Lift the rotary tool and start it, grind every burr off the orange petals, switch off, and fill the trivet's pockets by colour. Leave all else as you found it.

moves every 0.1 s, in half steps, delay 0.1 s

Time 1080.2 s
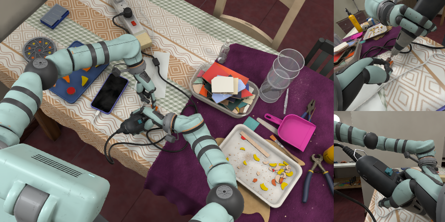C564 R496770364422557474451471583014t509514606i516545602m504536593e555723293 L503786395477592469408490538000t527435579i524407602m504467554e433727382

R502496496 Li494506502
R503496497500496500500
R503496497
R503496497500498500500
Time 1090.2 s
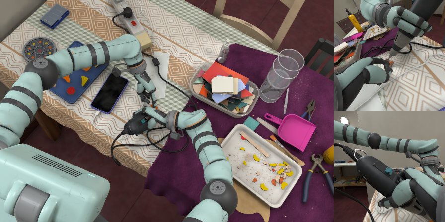C564 R497770363424557468445471578014t509514606i516545602m504536593e551724295 L503786394477592469408490538000t527435579i524408602m504467554e433727382

hold
hold
hold
hold
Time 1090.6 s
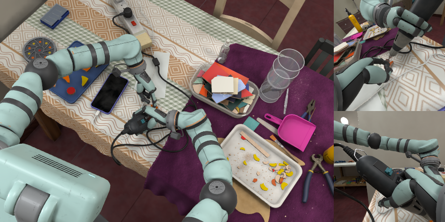C564 R497770364424557468445471578014t509514606i516545602m504536593e551724295 L503786394477592469408490538000t527435579i524408602m504467554e433727382

hold
hold
hold
R502498499 Li493509503
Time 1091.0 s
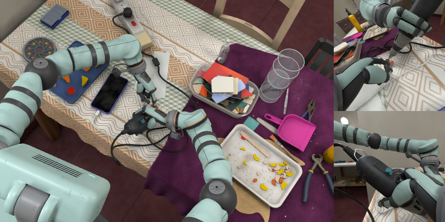C564 R497770364424557468445471578014t509514606i516545602m504536593e551724295 L503786394477592469408490538000t527435579i524408602m504467554e433727382

hold
hold
hold
R499496498500498500500 Li494509503
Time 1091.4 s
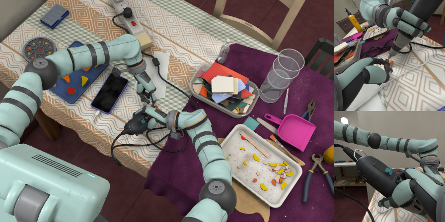C564 R498771364424557468445471578014t509514606i516545602m504536593e551724295 L503786394477592469408490538000t527435579i524408602m504467554e433727382

hold
hold
R502494499
hold
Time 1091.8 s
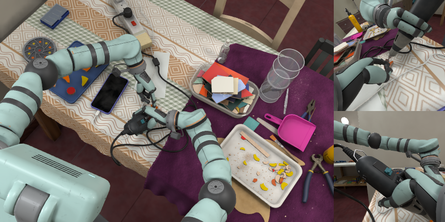C564 R497771364424557467445471578014t510514606i516545602m504536593e551724296 L503786394477592469408490538000t527435579i524408602m504467554e433727382

R502496499 Li494509502
hold
hold
hold
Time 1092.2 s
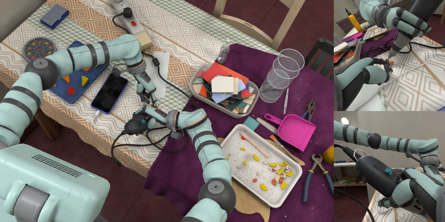C564 R498771364424557467444471578014t509514606i516545602m504536593e551724296 L503786394477592469408490538000t527435579i524408602m504467554e433727382

hold
hold
hold
R500496500502498499500
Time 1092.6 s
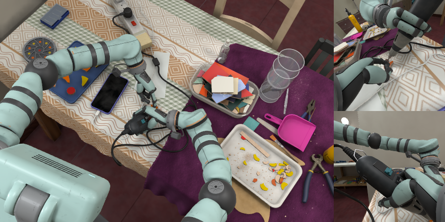C564 R498771364424557467444471578014t509514606i516545602m504536593e551724296 L503786394477592469408490538000t527435579i524408602m504467554e433727382

hold
hold
hold
hold
